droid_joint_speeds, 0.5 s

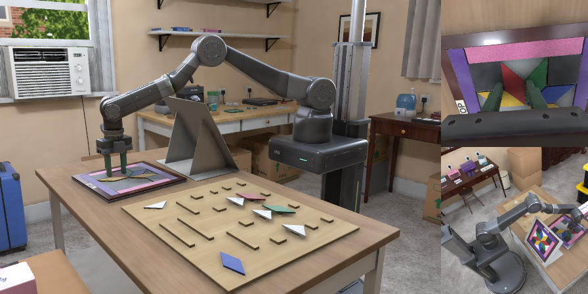R joints 20 77 35 0 68 66, 720 -303 26, 0 0 -100, -100 -8 0, 42. Torso joints 534. Base. Camera 1174 888 428, -59 -77 -25, -80 60 0

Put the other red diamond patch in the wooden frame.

[-0.11, -0.34, 0.47, 0.00, -0.13, -0.07, 0.59, 0.000, 0.000, 0.000, 0.000]
